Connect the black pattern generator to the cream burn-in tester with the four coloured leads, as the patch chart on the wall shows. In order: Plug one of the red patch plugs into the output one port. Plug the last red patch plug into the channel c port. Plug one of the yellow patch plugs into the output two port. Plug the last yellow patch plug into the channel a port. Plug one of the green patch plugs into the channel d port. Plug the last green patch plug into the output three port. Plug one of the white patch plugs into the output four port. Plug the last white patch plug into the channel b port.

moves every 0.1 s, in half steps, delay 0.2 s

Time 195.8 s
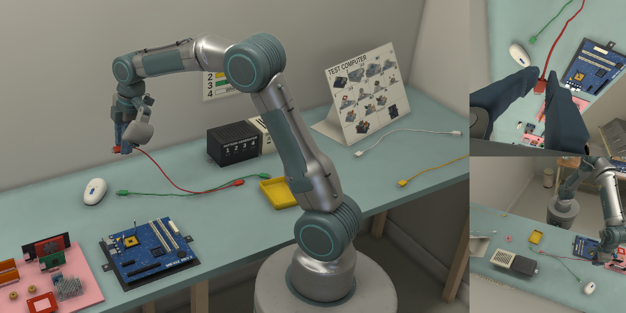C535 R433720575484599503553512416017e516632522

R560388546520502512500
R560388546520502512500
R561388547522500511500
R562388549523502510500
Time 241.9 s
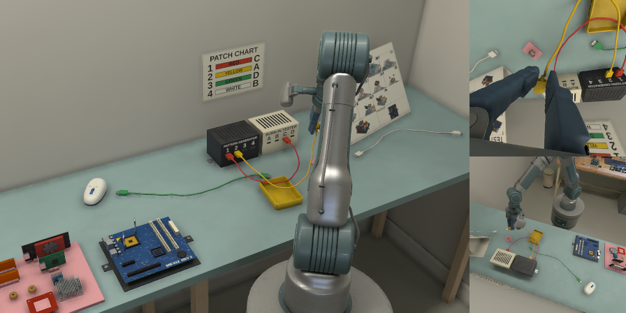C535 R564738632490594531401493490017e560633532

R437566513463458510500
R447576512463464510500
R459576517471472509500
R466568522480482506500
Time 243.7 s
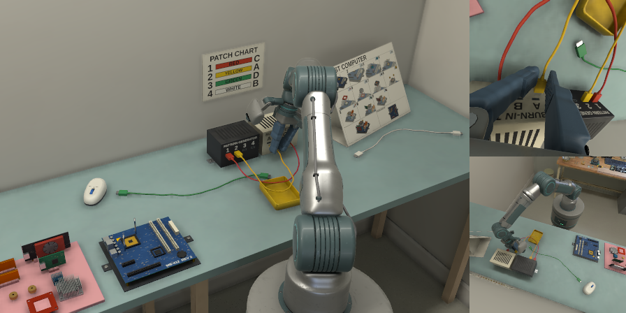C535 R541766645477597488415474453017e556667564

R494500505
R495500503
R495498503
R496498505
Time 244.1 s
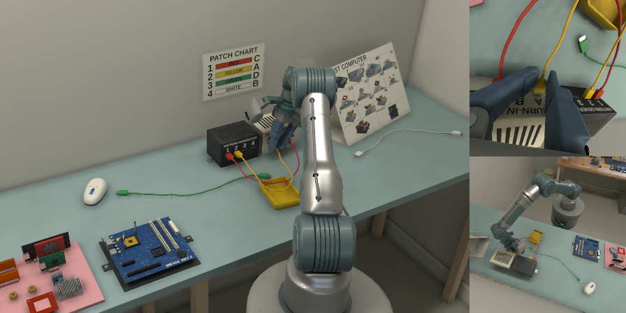C535 R540766646476597489416474453017e555668565

hold
R496498502
hold
hold
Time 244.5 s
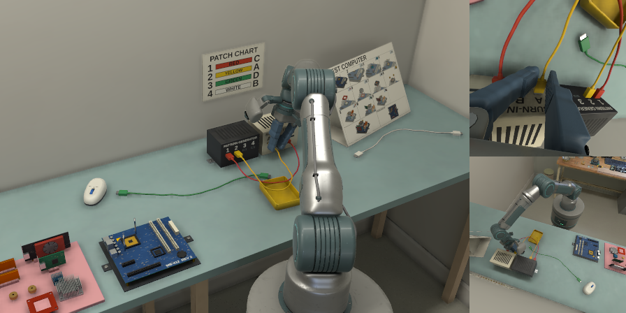C535 R539766647477597489416474453017e555669566

R495498503
R494498505503498501500
R491498509
R489498510
R488498511
R488498511
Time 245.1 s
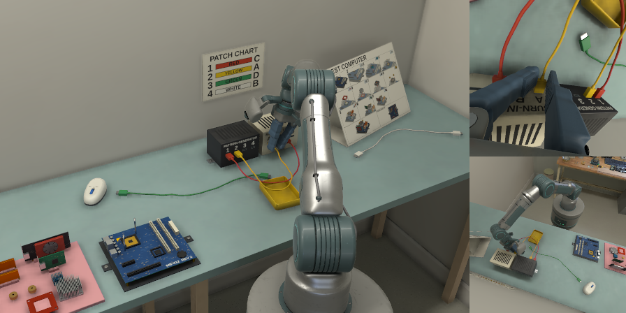C535 R539766648476597489416474453017e555671566

hold
hold
R493498504
R497498499
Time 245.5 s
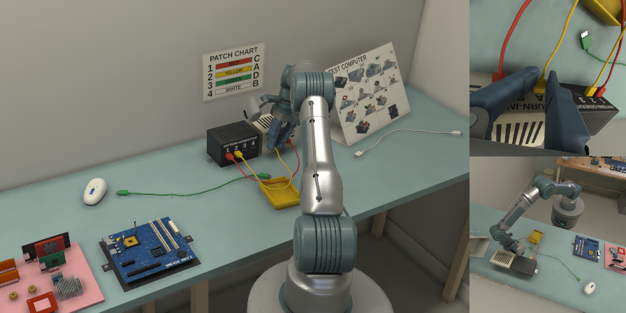C535 R539766648477597488416474453017e554672567

R500498496
hold
hold
R498496496500500500510
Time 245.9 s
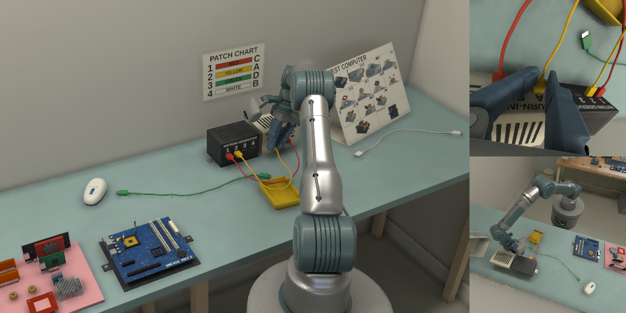C535 R539766648476597489416474452017e555670566

hold
hold
hold
hold
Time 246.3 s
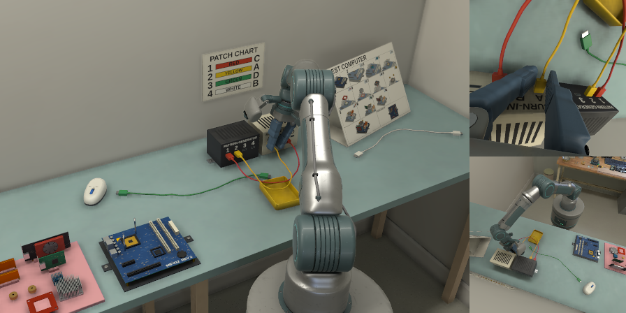C535 R539766648476597489416474452027e555670566

R499494494
R500488491
R502472490
R501456488502500499504
R491446478512494496500
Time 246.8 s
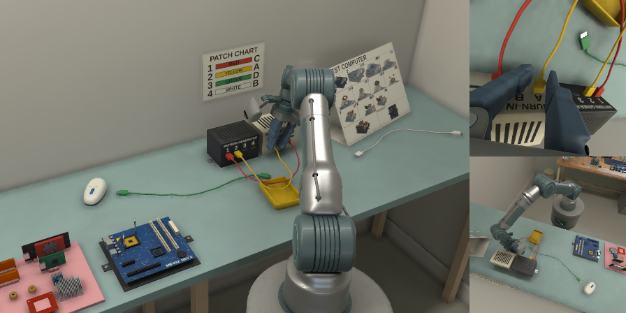C535 R539765647476597489416474452027e555668565

R474444464521488493509
R456438446531482491500
R445436434536480488504
R437440422537478490500
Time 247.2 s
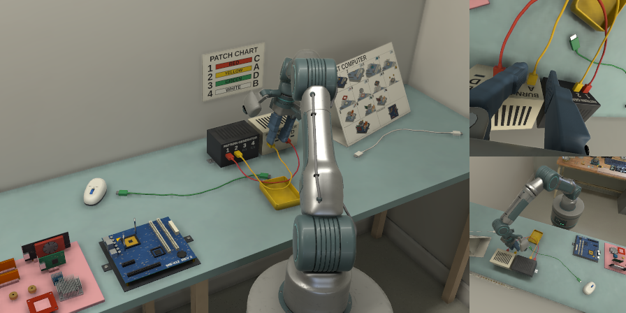C535 R536755642479598498418482446036e551651553

R434452417533478494500
R432466413528478497500
R429474411523478497503
R427478407517478498500
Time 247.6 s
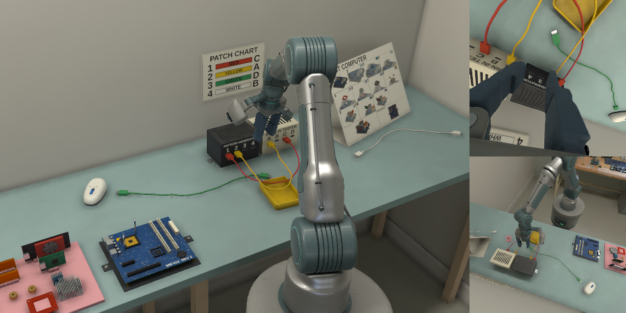C535 R523744626484596521427503431040e546632530

R427482407515478499500
R428484409512478501500
R430486408510478502500
R436490416508480503500
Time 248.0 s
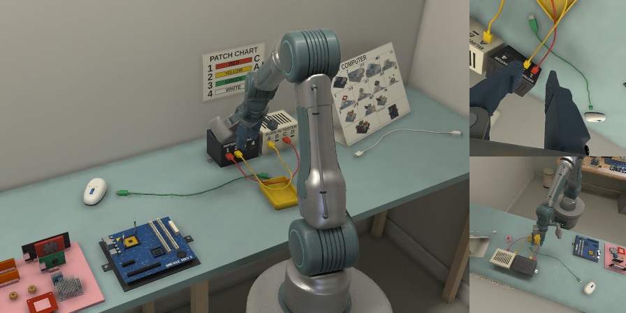C535 R510741610482594530438513423043e543625516

R443492426508482503500
R459494447504488503500
R474494468501492502500
R490498485
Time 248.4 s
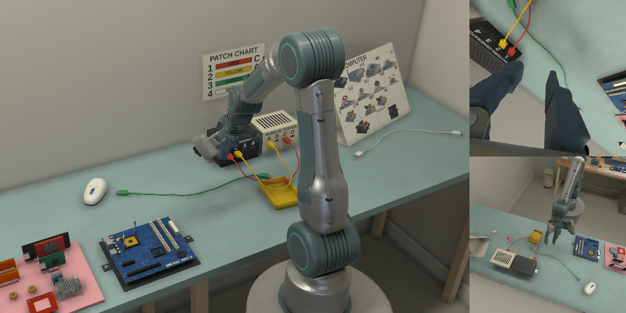C535 R495739591476591535450519415043e542620502

hold
hold
hold
hold
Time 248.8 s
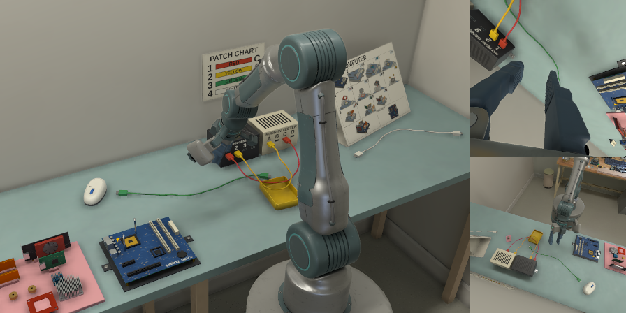C535 R493739588475591534452519414043e542620501

hold
R502496499
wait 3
B503497500
R502498499 B513490500
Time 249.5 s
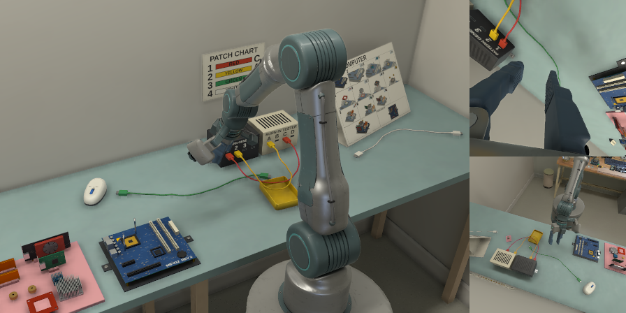C535 R493739589475591534452519414043e542620501

B525481500
B531475499
B529476499
B518485500
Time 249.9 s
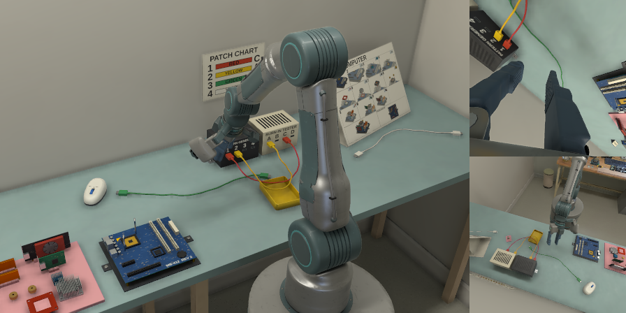C535 R496739596475591534452519414043e546620512

hold
hold
hold
hold
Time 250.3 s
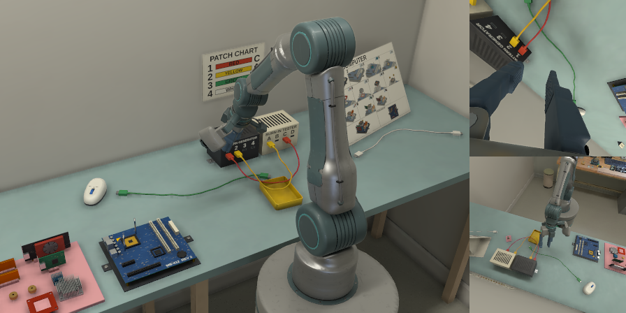C535 R500738604475591534452519414043e549620516

hold
hold
hold
R487498498500498500500
